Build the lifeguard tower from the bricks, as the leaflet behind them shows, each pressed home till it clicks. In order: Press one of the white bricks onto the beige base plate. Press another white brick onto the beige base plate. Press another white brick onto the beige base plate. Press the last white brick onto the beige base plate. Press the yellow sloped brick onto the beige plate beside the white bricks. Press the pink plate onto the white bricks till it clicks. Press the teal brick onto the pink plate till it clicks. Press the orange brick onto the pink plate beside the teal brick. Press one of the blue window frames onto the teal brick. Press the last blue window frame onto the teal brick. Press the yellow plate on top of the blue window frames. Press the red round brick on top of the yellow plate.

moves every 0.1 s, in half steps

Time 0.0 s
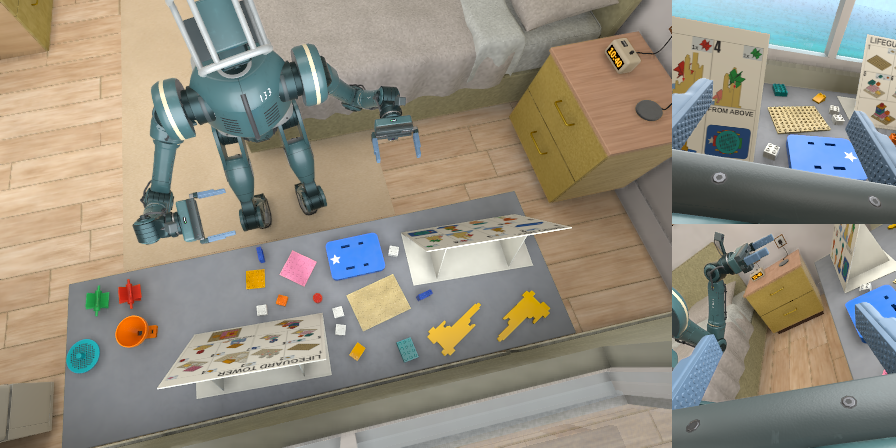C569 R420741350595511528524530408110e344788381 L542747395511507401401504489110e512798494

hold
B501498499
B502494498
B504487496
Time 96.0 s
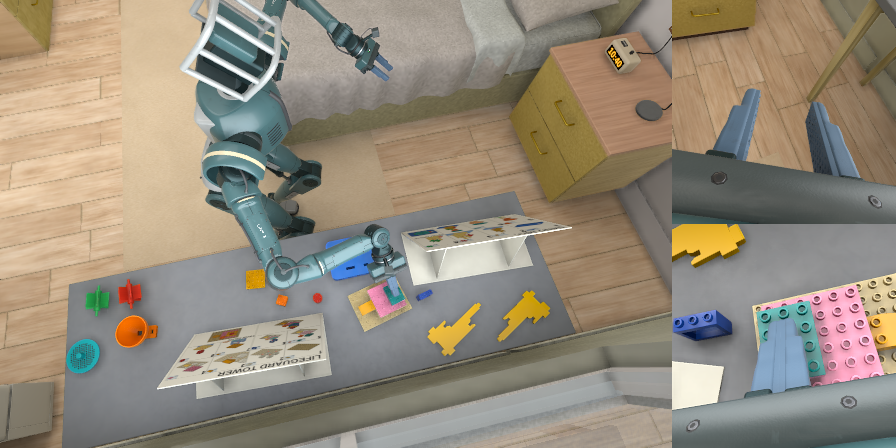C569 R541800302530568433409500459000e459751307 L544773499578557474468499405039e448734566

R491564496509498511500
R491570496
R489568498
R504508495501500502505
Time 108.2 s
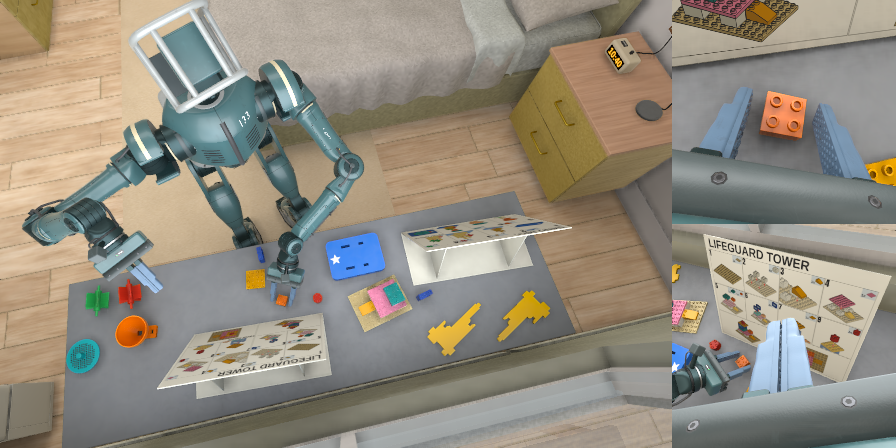C569 R394713290555557440426500432000e306728336 L448812299480568430404499526051e505764397

hold
hold
hold
hold
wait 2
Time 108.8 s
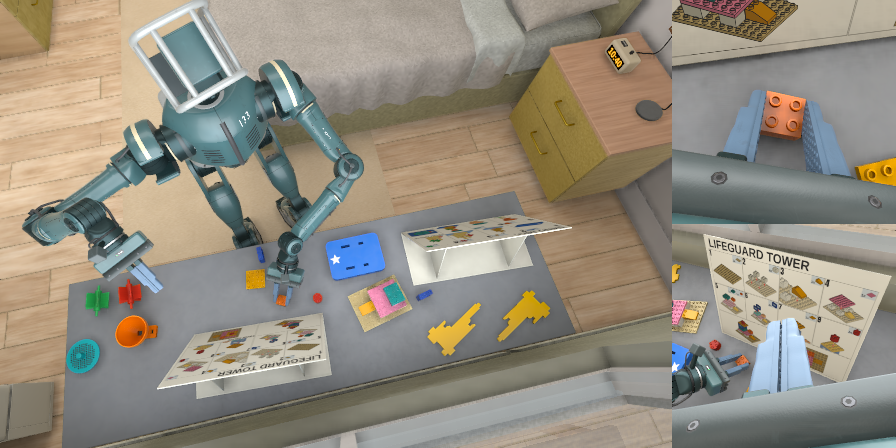C569 R394713290555557440426500432000e306728336 L448812299480568429403499526030e505764397

L500492500
L503480501
L509470499
L517464497500496500500
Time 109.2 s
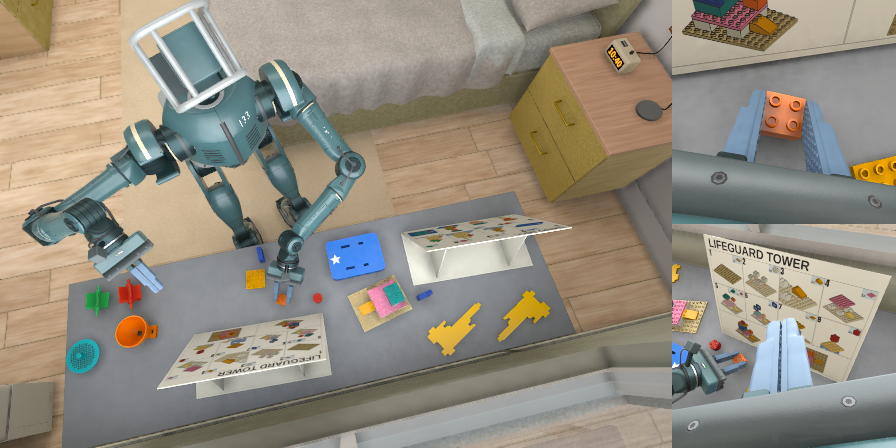C569 R394713290555557440426500432000e306728336 L449807299481568429403499526030e506762397

L540468491500490500500
L565478490502486499500
L587482488500480500500
L596482484500478500500e524482516
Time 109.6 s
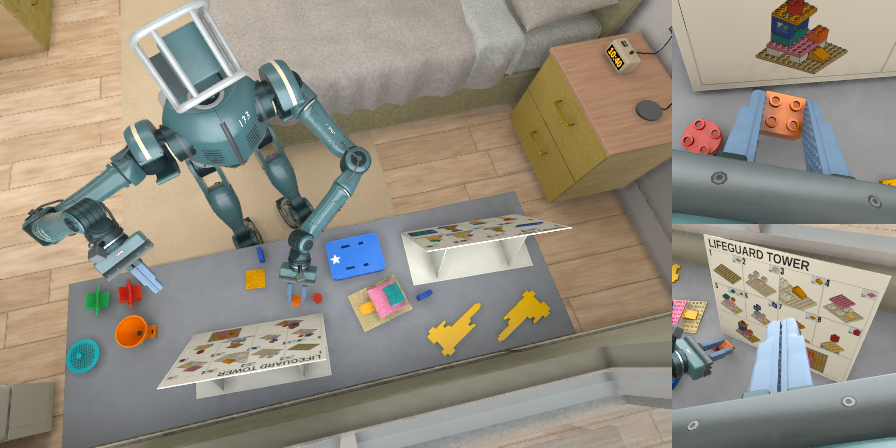C569 R394713290555557440426500432000e306728336 L464802296490568428401499514030e510759399

L601484483499476498500e523478514
L604482484499476498500e520480513
L604482484500476500500e515488512
L604484484500474500500e511490510
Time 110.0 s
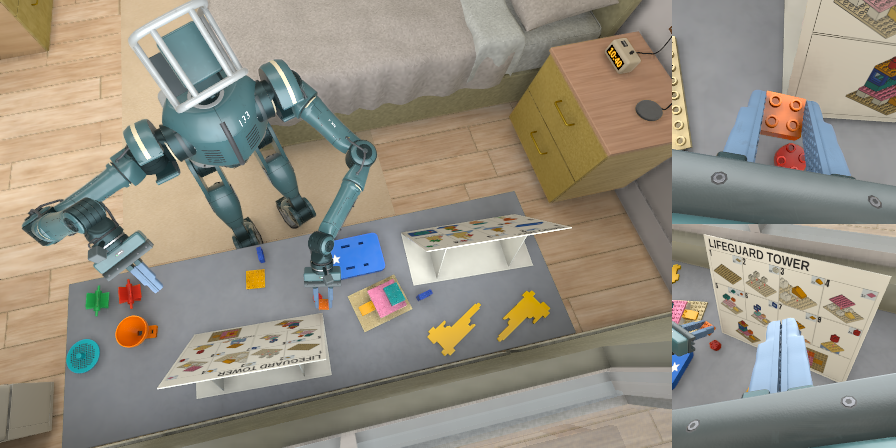C569 R394713290555557440426500432000e306728336 L486798293503568427400499496030e514755402

L602486485499474498500
L605484486499476498500
L605484486500476500500
L602486485500476500500
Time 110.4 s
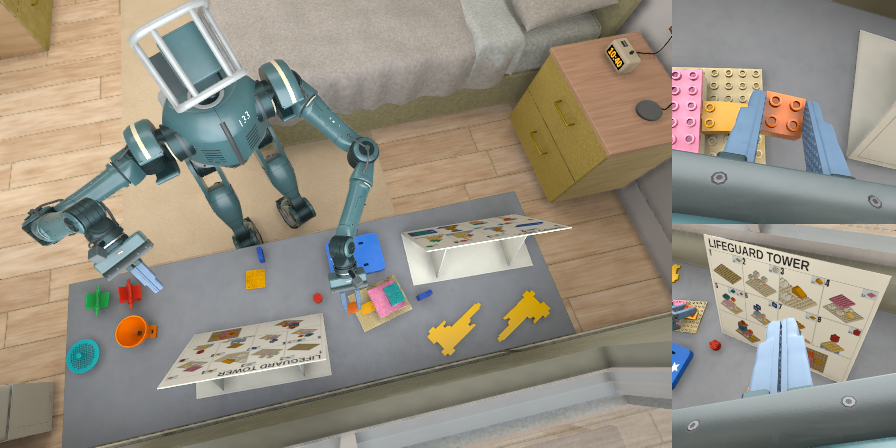C569 R394713290555557440426500432000e306728336 L506796290515568428402500480030e516753403

L597490486502476499500
L593492486501478497500
L579498490499482498500
L560508493500486500500
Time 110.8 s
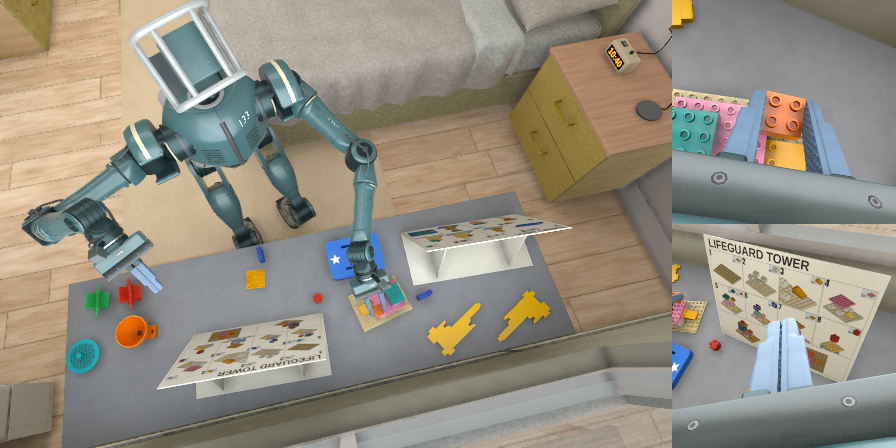C569 R393713290555557440426500432000e306728336 L526794287526568432407500464030e514751400

L533518496500492500500
L511522498
L500516500
hold
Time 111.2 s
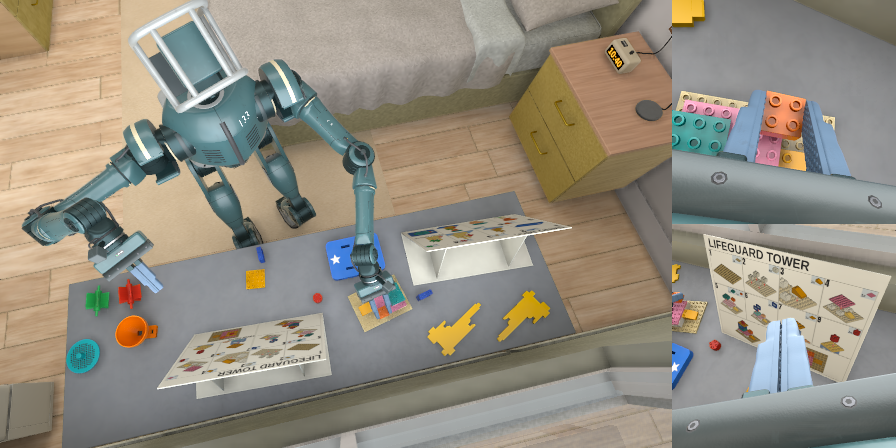C569 R394713290555557440426500432000e306728336 L530798287529568433408500461030e512752399

hold
L505506508500496500500
L511514517500492500500
L509518514
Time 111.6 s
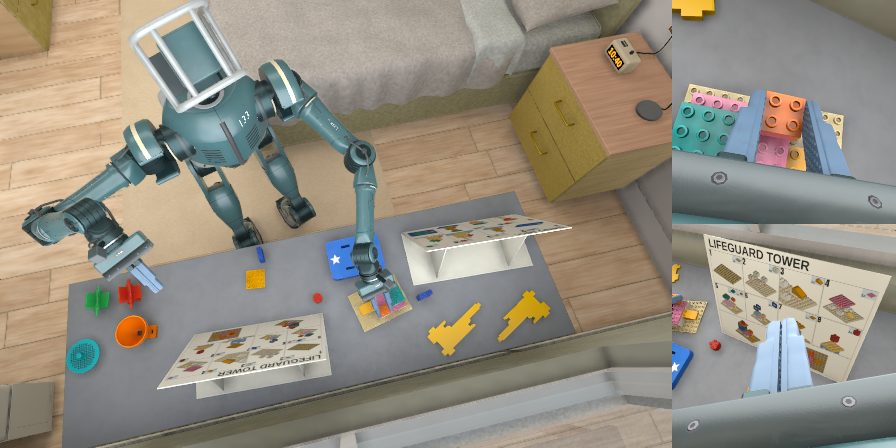C569 R394713290555557440426500432000e306728336 L531799288531568434409500458030e513753400

L502516503
L500512500
L500508500
hold
